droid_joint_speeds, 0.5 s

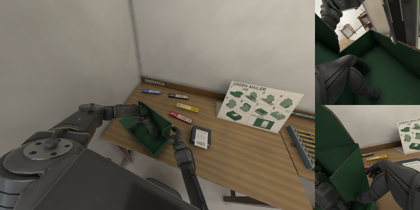R joints -8 1 -37 104 -18 -36 79, 423 82 123, 26 74 -62, 95 -31 3, 53, tips 11 5 104, 18 71 106, 3 70 105, -10 71 103, -23 72 92. L joints 45 43 -83 70 111 -61 -96, 398 207 15, -13 2 -99, 28 96 -2, 54, tips 12 -2 104, 18 -70 105, 4 -68 104, -11 -71 103, -23 -72 92. Torso joints 864. Base. Head 24 49. Camera 121 30 731, 60 26 -76, 40 -92 0

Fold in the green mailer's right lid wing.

[0.03, -0.03, -0.01, -0.02, 0.03, -0.04, -0.01, 0.56, -0.002, 0.011, 0.000, 0.000, -0.016, 0.001, 0.000, -0.014, 0.000, 0.000, -0.016, 0.000, 0.000, -0.010, 0.000, 0.00, 0.00, 0.00, 0.00, 0.00, 0.00, 0.00, 0.30, 0.000, -0.015, 0.001, 0.000, 0.000, 0.000, 0.000, -0.003, 0.000, 0.000, 0.000, 0.000, 0.000, 0.000, 0.000, 0.000, 0.000, 0.000, 0.000, 0.00, 0.00]
